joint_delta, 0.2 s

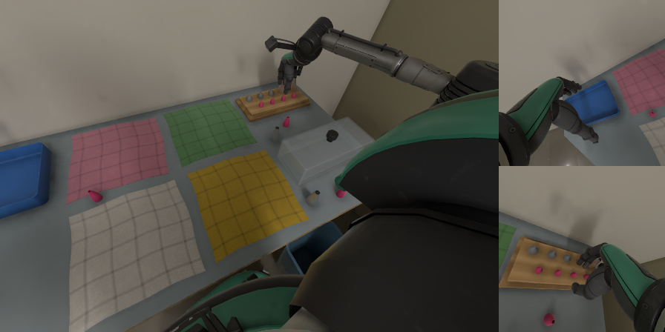R joints 52 78 -50 89 56 -58 45, 541 -531 99, 1 -1 -100, 87 -50 1, 39, tips 14 20 124, 24 74 125, 7 74 126, -10 40 66, -21 39 59. L joints 57 27 -13 107 32 -112 20, 546 241 276, 0 0 -100, -100 0 0, 96, tips 15 12 123, 21 -106 124, 4 -106 125, -13 -107 122, -28 -104 102. Torso joints 259. Base. Head -36 49. Camera 109 -46 483, 45 -38 -80, -58 -81 6

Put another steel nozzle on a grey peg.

R472549494616462457643499t500500500i500501500r500500500l500500500 B500500500
